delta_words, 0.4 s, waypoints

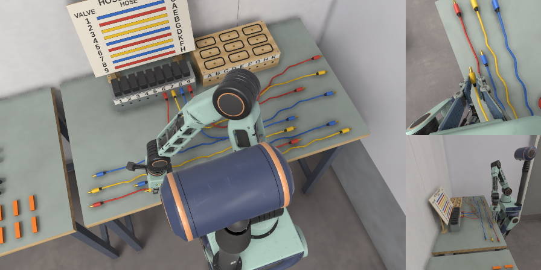R -216 1234 420, -19 98 -4, -22 0 98, 14. Base. Camera 1295, -3 89 45, 100 3 0

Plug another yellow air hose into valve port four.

R left 8 up 56 away 87 cw 26 close 14 B500500500
